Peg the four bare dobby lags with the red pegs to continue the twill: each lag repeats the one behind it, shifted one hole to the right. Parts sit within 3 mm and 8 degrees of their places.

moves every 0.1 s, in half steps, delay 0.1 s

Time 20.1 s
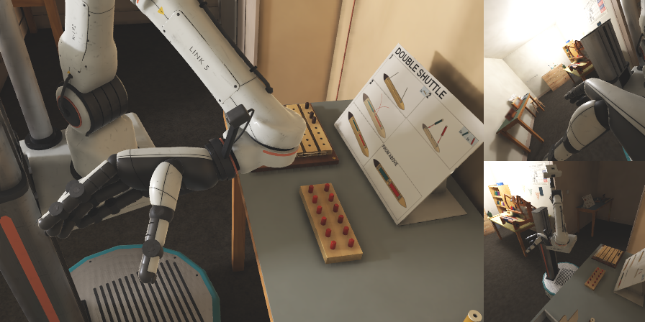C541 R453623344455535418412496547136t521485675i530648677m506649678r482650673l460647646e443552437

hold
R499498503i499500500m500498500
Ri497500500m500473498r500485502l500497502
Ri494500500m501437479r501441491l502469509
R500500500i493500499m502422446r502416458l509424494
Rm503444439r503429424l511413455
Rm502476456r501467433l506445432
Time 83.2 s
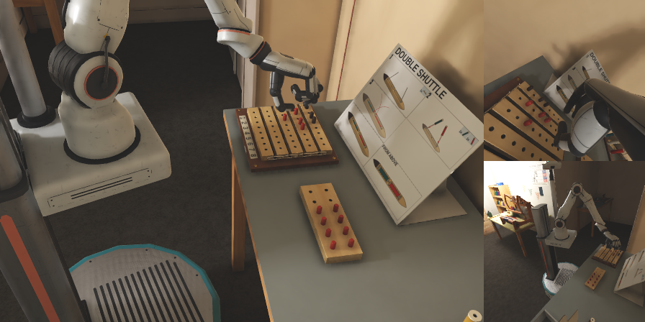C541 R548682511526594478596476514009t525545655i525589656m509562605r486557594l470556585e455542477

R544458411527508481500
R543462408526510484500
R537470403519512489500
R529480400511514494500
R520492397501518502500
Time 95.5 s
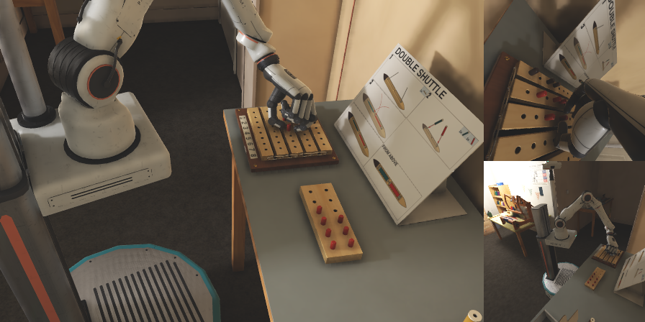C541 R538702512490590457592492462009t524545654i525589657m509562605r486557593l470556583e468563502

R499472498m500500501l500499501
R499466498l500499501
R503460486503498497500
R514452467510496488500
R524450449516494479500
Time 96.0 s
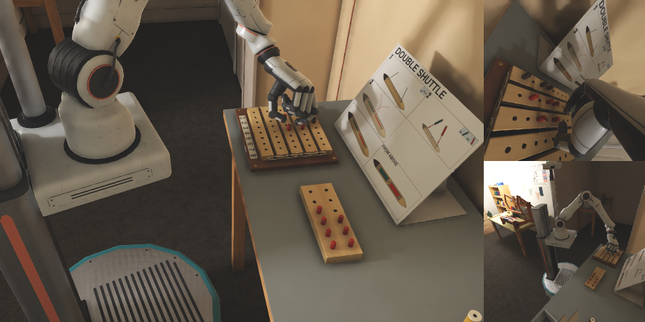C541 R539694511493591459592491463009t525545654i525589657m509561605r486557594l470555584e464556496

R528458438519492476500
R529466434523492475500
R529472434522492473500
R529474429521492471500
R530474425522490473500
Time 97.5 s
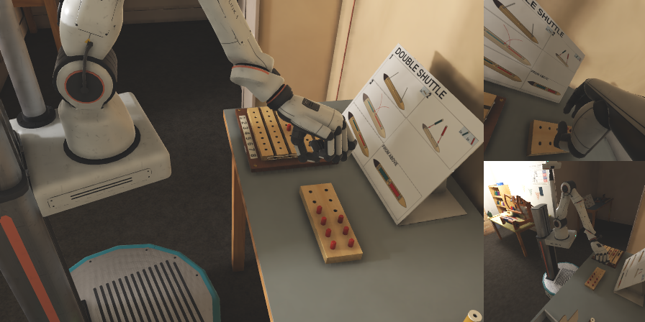C541 R552682449516596475594478475009t525545654i525589657m509561605r486557594l470555585e457539459

R478526440473502525500
R479536444475502524500
R484538457479502518500
R491540476487502511500
R497528491
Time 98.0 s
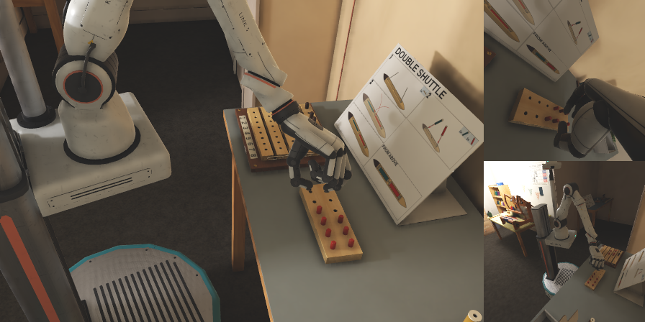C541 R546692433496589455597492477009t525545654i525589657m509561605r486557594l470555585e466544459

R497512497
R497502499
hold
hold
R508512499
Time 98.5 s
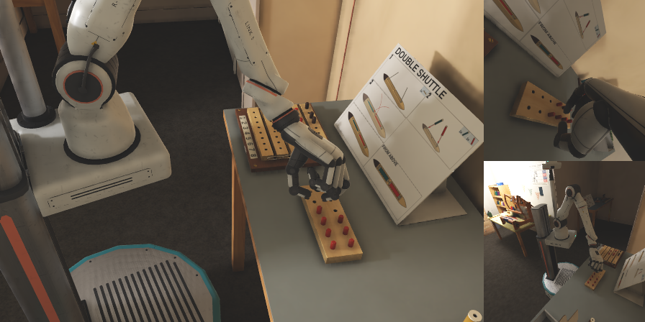C541 R546693433496589455597492477009t525545654i525589657m509561605r486557594l470555585e468545459

R516526496
R516536496
R512534498
R506526500
R502518499
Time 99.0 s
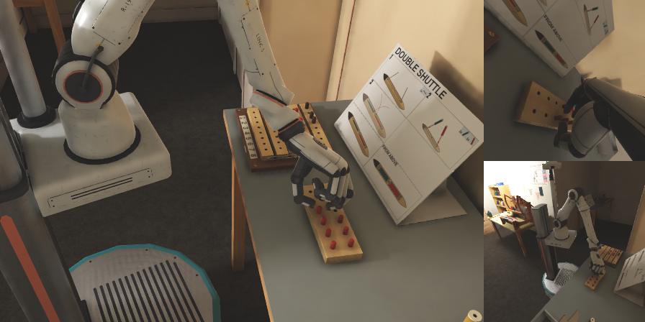C541 R550702432496589455597492476009t525545654i525589657m509561605r486557594l470555585e477551460

R497514499
R497510499
R498506501
hold
hold
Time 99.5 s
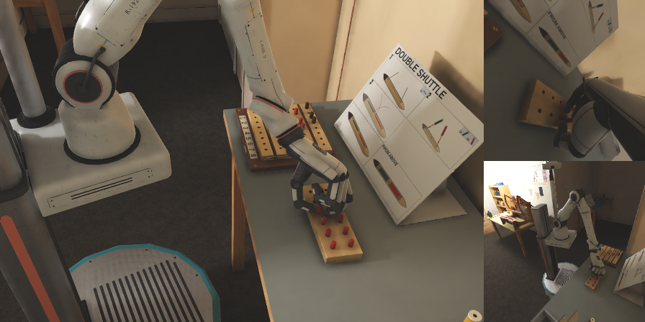C541 R550704433496589455597492477009t525545654i525589657m509561605r486557594l470555585e479553460

Rt500503500i500497500
Rt500505500i500495500
Ri500495500
Rt500503500i501494500
Rt500502500i501494500
Rt500502500i501494500
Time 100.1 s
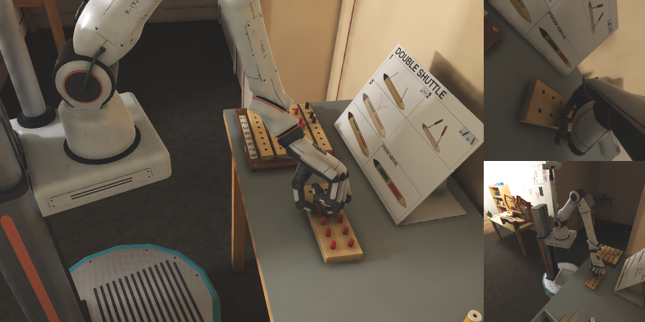C541 R550704432496589455597492477000t525550655i526582657m509561605r486557594l470555585e479553460

Rt500503500i500498499
Rt500502498i500496497m500500499r500500499l501500499
Rt501507496i501492495m500500496r500500496l501501496
Rt501510495i502489494m500499495
Rm500500495r500500496l501501496
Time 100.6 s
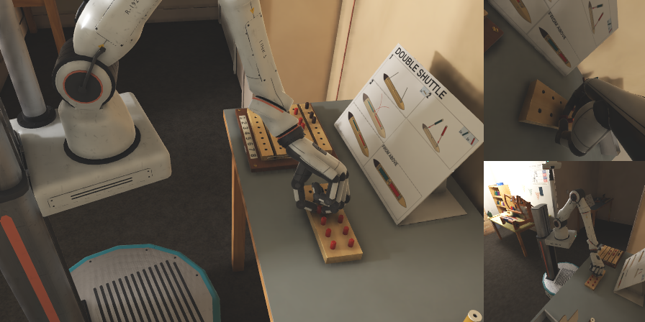C541 R550704432496589455597492477000t525551654i526579656m509561602r486557591l470556581e479553460

Rt501511496i502489495m500500495r500500496l501501497
Rm500500495r500500496l501501497
R499490498m500500496r500501496l500501497
R499478498t502511495m500500496r500501496l500500497
R498464501m500500496r499501496l500501497
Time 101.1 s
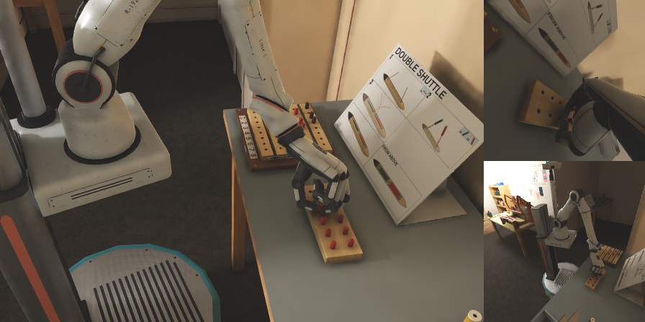C541 R550702432496589455597492477000t524551654i526578656m509561595r486558585l470558576e477551460

R498456501m500500496r499501496l500501497
R498452501
R499458498m500501497r500502497l500501498
R499472498
Rm500502498r500502498
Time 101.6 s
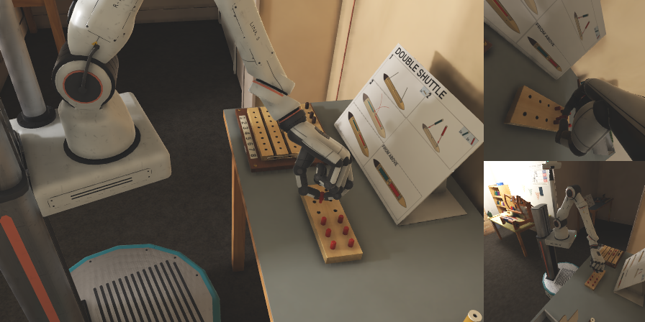C541 R550692432497589455597492477000t525551654i526578656m509562590r486560580l469559573e469545459

hold
hold
R503488514505496496500
R507476530509492490500
R508466544513488484500
R509462552518486480500
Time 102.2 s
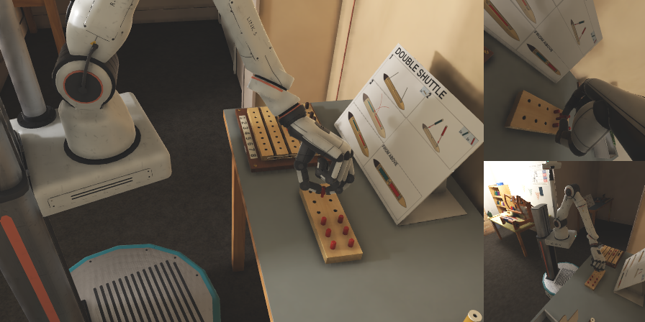C541 R551689437502591459597488480000t525551654i526578656m509564589r486561579l469559572e464543459

R510458562522484479500
R511456571522482479500
R511456581522480479500
R506458587522478479500
R500466594517478483500
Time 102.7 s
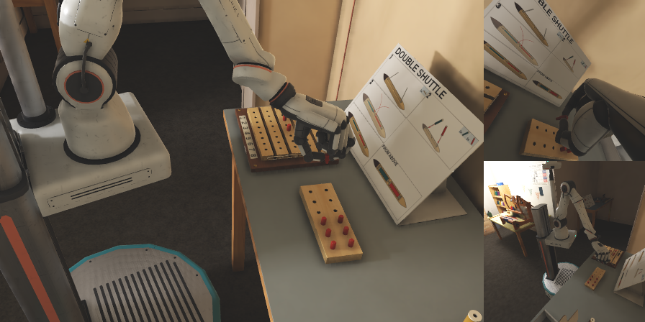C541 R556677457526594478596472493000t525551654i526578656m509564589r486561579l469559572e452538459

R495472598512478487500
R484488602504480494500
R474504603496482501500
R465524592486488509500
R459536581478492515500
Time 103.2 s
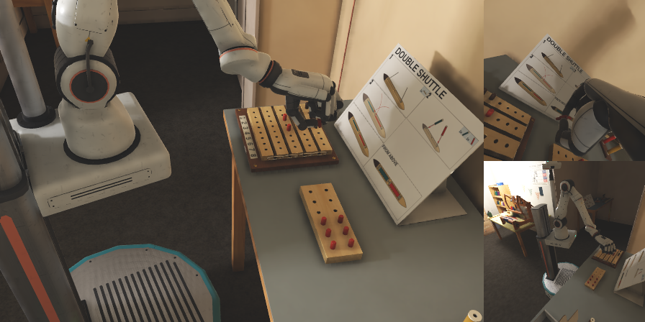C541 R552674484534593486594467508000t525551654i526578656m509564589r486561579l469559572e449537465

R454546577471492519500
R453550569472494521500
R453558564473496520500
R459562556477496519500
R473556536484496514500
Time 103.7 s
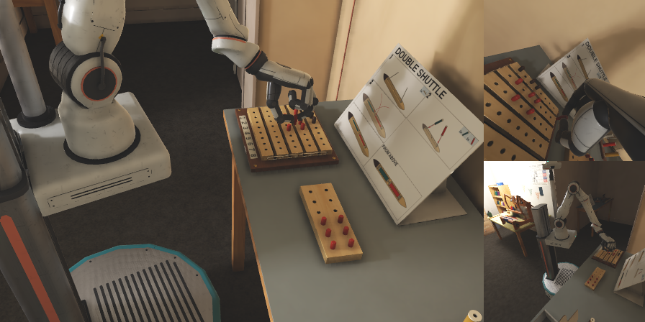C541 R539688502520591464597487519000t525551654i526578656m509564589r486561579l469559572e456544483

R488542515
R497520503
hold
R499498498500500500500
R499498496500500500500
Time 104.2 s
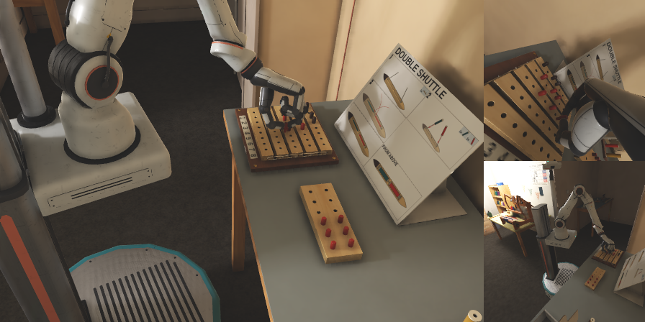C541 R536696506516590459598492521000t525551654i526578656m509564589r486561579l469559572e459548487

R502500499
R510504503
R517510506
R518510502
R511508496
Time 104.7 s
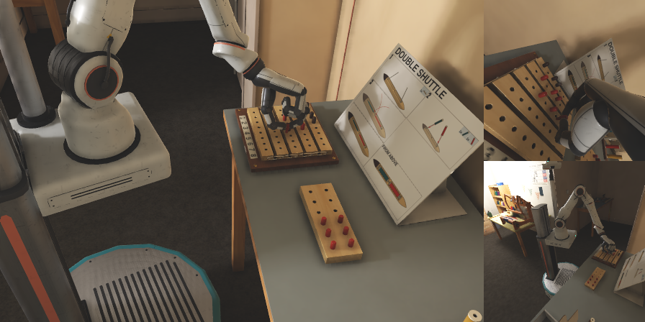C541 R539697507516590459598492521000t525551654i526578656m509564589r486561579l469559572e461550489

R508504493
R506504493
R502506495
R499506498
R497502499
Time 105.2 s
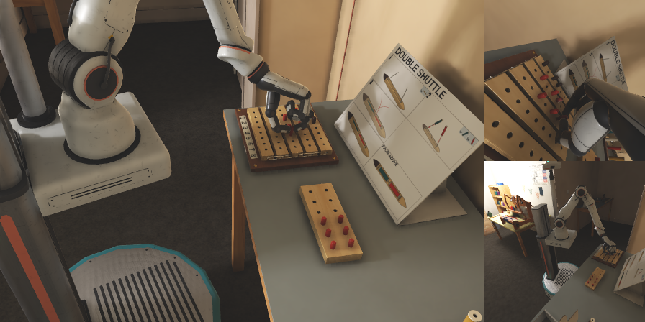C541 R541700506516590459598492521000t525551654i526578656m509564589r486561579l469559572e463551489

hold
hold
hold
R499510498
R497518499
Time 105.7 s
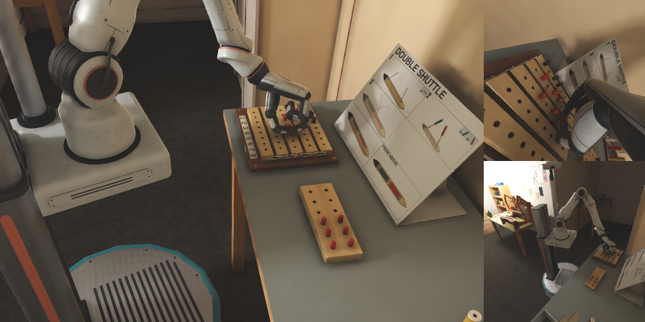C541 R541701506516590459597492521000t525551654i526578656m509564589r486561579l469559572e464552490

R497514497
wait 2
Rt501508496i501492496
Rt500503499i500497499
Rt500499500i500501500
Rt500499500i500501500
Rt500498500i500501500
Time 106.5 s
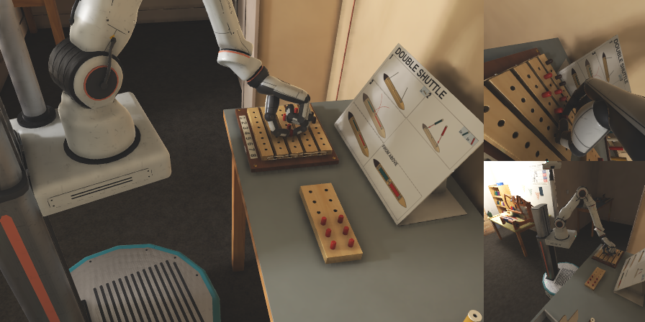C541 R540702506516590459598492521001t524550654i526580657m509564589r486561579l469559572e465553491

R499500498t500498500i500502500
Rt500494501i499507500m500499503r500499502l500499502
Rt500492501i498509500m500499508r500496504l500499504
Rt501492501i499509500m500497510r500497509l500498504
Rt501493501i500503500m500499510r500499506l501498508
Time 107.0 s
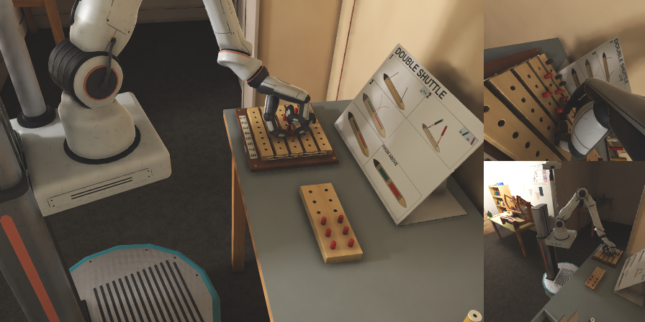C541 R540702506516590459598492521010t524544654i525589656m509562596r486557584l469558576e465553491

Ri500499500m499500508r500500504l501498506
Rm499501506r500500503l500500504
Rt500498502r500500503l500500502
Rt500499502r500500503l501500502
Rt500500502r500500503
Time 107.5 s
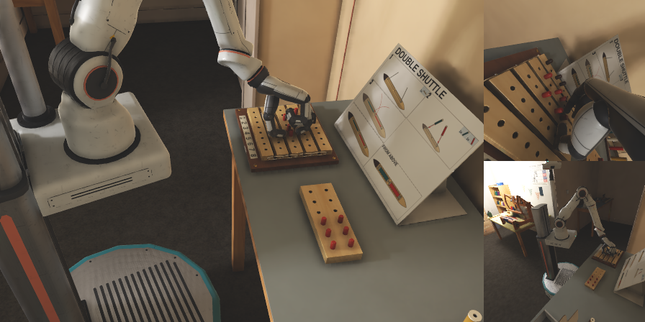C541 R540702506516590459598492521013t524541654i525589657m508561605r486557591l469556583e465553491

R499498496r500500503l501499502
R499490496
R499480496t500500501
R499470498t500502500
R504462494502500499500t500504499
R516454475509502495500
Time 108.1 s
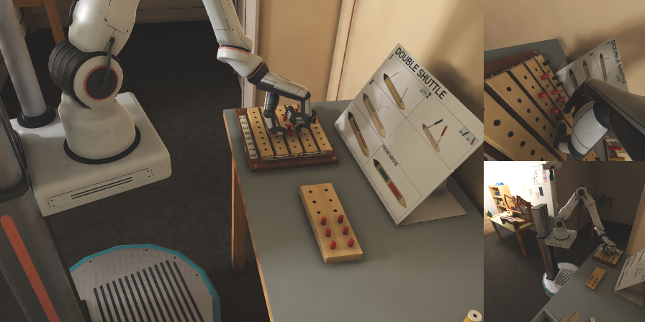C541 R540698506516590459597492521012t524542656i525589657m508561605r486557593l470555585e461549487

R531448452518504491500
R543448433526506488500
R551454424529508485500
R553462419531510484500
R554466414531510485500
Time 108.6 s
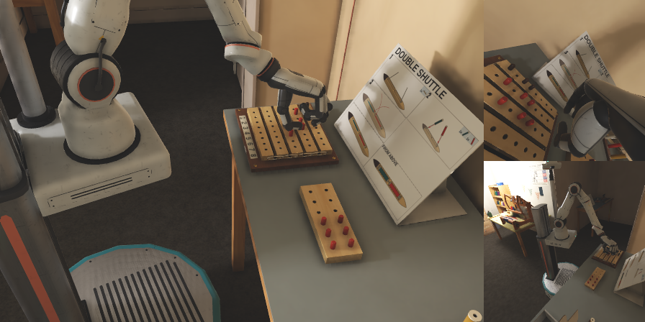C541 R552685492523594477597479513009t524545655i525589657m508561605r486557593l470555585e458542470

R547472408525512487500
R540476406519514489500
R531484404511516494500
R523492400503518501500
R509500403492520507500
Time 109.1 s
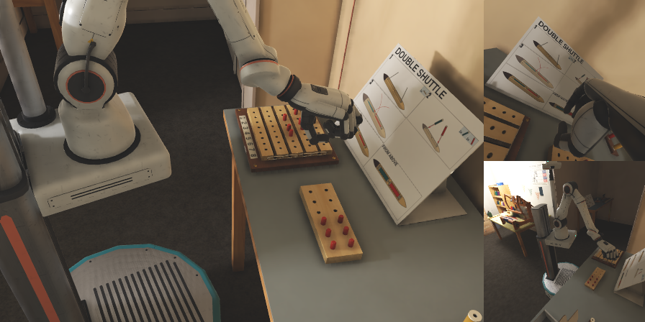C541 R564679467529595491596471497009t524545655i525589657m508561605r486557593l470555585e459540458

R500506406483522513500
R492512415478522516500
R487516424475518518500
R484520427473518519500
R483526430472518521500
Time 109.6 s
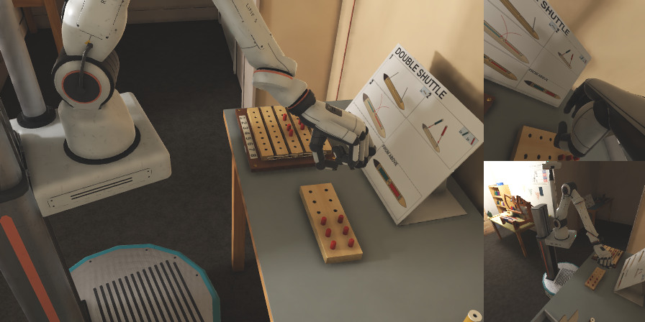C541 R562682442513595473597482483009t524545655i525589657m508561605r486557593l470555585e463542456

R483534436473518520500
R484540440477516519500
R488540462485510512500
R493536481491506505500
R496522495494502502500
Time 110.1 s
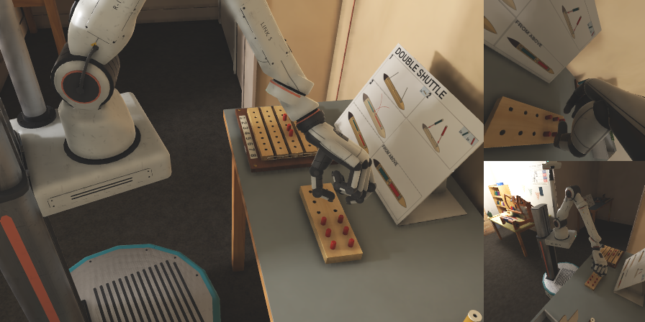C541 R558692426495590456596492472009t524545655i525589657m508561605r486557593l470555585e474548456

hold
hold
hold
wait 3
R496500501
hold
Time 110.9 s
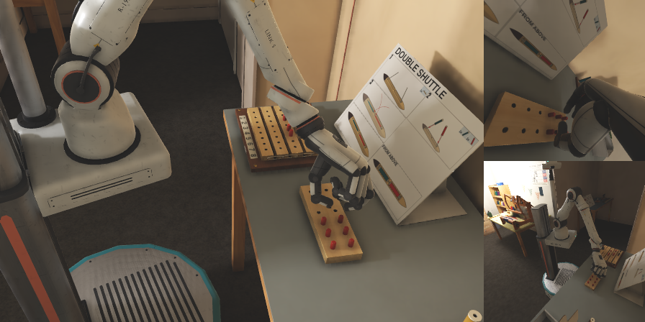C541 R558694426494589455596492472009t524545655i525589657m508561605r486557593l470555585e475549456

hold
hold
R508512497
R516524496
R518532496
R511532496
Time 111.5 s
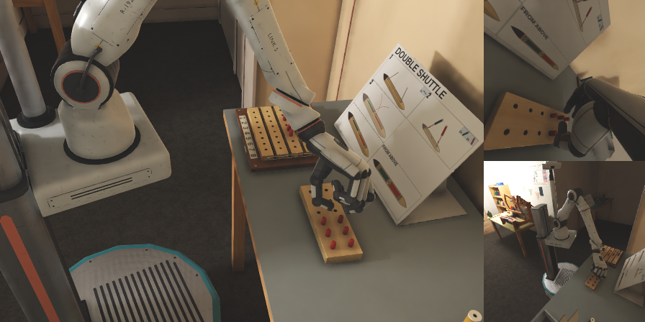C541 R560698426494589455596492472009t524545655i525589657m508561605r486557593l470555585e479553456

R505526496
R502516499
R498512501
R498510501
R498506501
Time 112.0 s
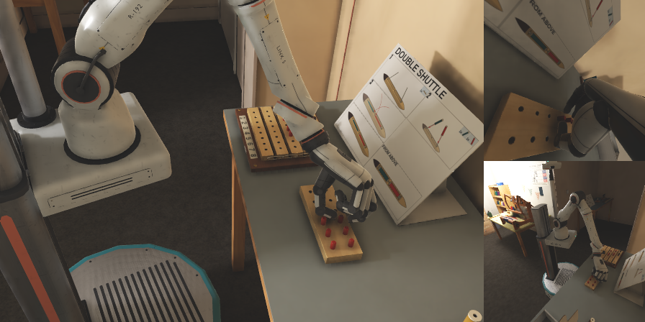C541 R562704425494589455596492472009t524545655i525589657m508561605r486557593l470555585e483557456

hold
hold
Rt500501500i500497500
Rt500503500i501495500
Rt500504500
Rt500504500i501495500
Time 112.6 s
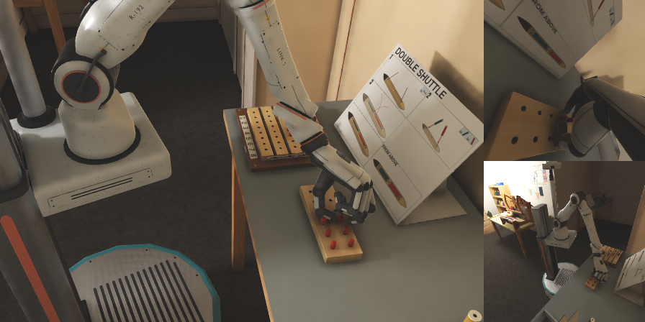C541 R562704425494589455596492472006t524546655i525586657m508561605r486557593l470555585e484557457

Rt500503500i500495500
Rt500503500i500495500
Rt500503500i500494500
Rt500504500i501494500
Rt501503498i501496497m500500499r500500499l500500499
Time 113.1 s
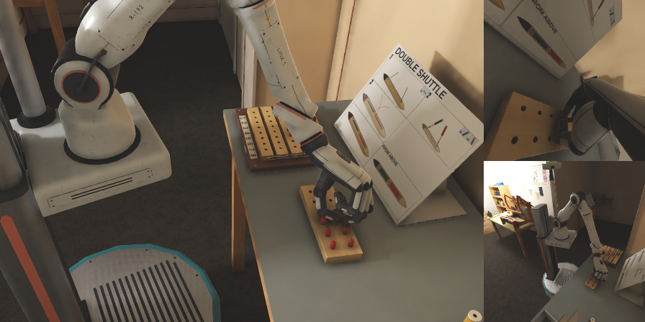C541 R562704425494589455596492472000t524550655i526580658m508561605r486557593l470555585e484557457

Rt501507495i501493494m500500496r500500496l501500496
Rt502511493i502489492m501500495
Ri501490495m500500495r500500496l501501496
R497496499t501511496m500500495r500500496l501501496
R497488499i502490495m500500496r500500496
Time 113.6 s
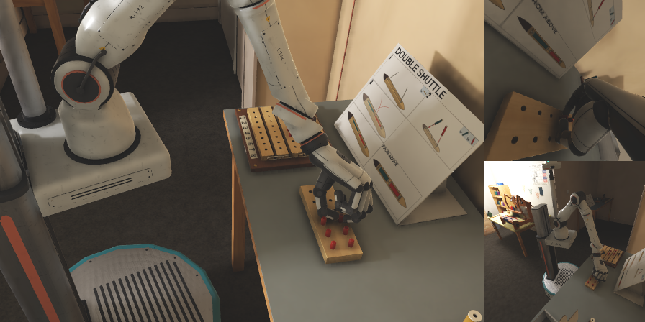C541 R562704425494589455596492472000t525552653i526579656m509562599r486557589l470556580e484557456

R498478501m500500496r500501496l500501497
R498466501m500500496r499501496l500501497
R500456500
R499452498m500500496r499501496l500501497
R499456498
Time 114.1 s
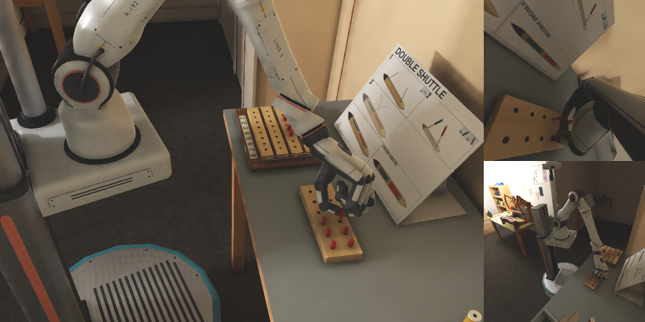C541 R562695425494589455596492472000t524552654i526579656m509562592r486558583l470558575e477551456

R498474501m500501497r500502498l500501498
hold
Rm500502498r500502499l500501499
hold
R499496503
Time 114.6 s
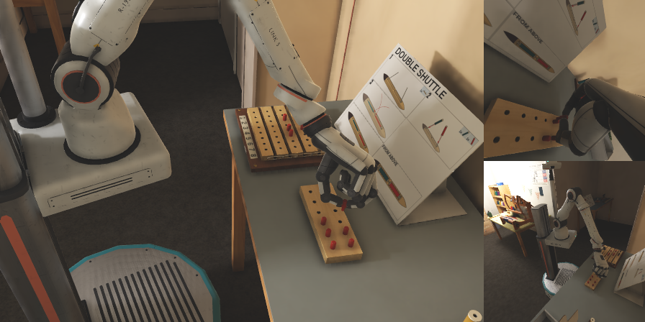C541 R562692425494589455596492472000t524552654i526579656m509564589r486560580l469559573e475549456

R497492516505496496500
R496484536511492490500
R492478554515488484500
R491474569518486480500
R487472581520484480500
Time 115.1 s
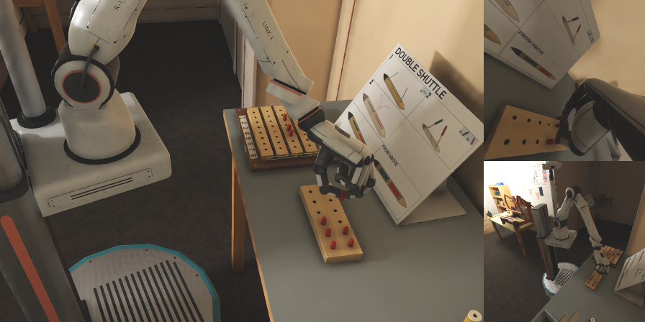C541 R561689435505592462596486477000t524552654i526579656m509564589r486560580l469559573e468545457

R486472590522482479500
R482472596522480479500
R480476597520480480500
R477478600517480483500
R475484599514480486500
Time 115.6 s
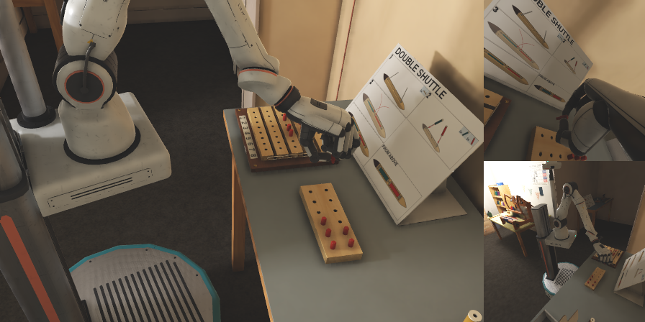C541 R558681461528594482595470490000t524552654i526579656m509564589r486560580l469559573e458540461

R470488598509482490500
R463492601506482493500
R456498599498484501500
R452506595491486505500
R444514591483488513500
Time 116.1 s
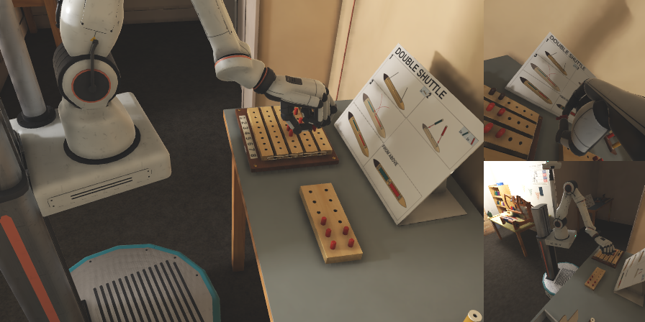C541 R549679488535593489594465504000t524552654i526579656m509564589r486560580l469559573e453539469

R437520583475492518500
R434526582472492521500
R435532577472492521500
R437540572472494521500
R444546563475494520500
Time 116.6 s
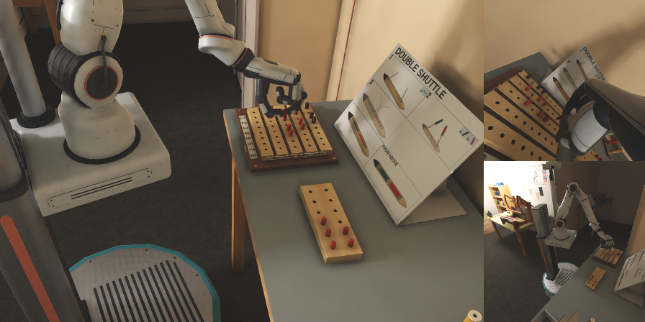C541 R531686510523592469597482517000t524552654i526579656m509564589r486560580l469559573e450543484

R464546541484496514500
R481540518492498507500
R492522503
R497506499
R499500498501500502500
